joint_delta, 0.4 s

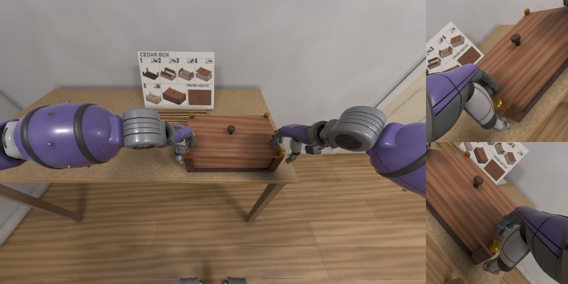R joints 63 71 -47 125 54 -61 34, 462 -238 131, 0 0 -100, 95 32 0, 62, tips 15 8 124, 21 85 125, 4 85 125, -13 86 122. L joints 101 50 -91 128 42 -70 67, 460 93 130, 0 0 -100, -95 30 0, 62, tips 14 -8 125, 21 -85 126, 3 -85 125, -13 -86 122. Torso joints 440. Base. Head 0 49. Camera 161 0 521, 66 0 -75, 0 -100 0

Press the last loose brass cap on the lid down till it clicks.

R519506513508528479495534t500481499i500520499m500520500r500517499 L522503518511536481491534t500519499i500483500m501480500r500481500 E501500
